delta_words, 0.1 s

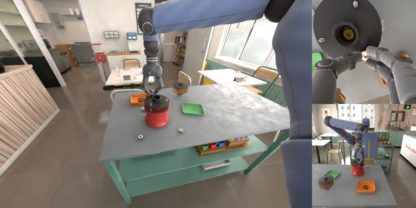R -21 308 580, 0 100 1, -95 0 30, 7, tips 0 -15 176, 15 13 177, -15 16 178. Camera 1336, 0 57 82, 100 0 0

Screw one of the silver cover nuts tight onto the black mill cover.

R down 3 near 2 cw 22 close 7t500503499i500498500m500496499
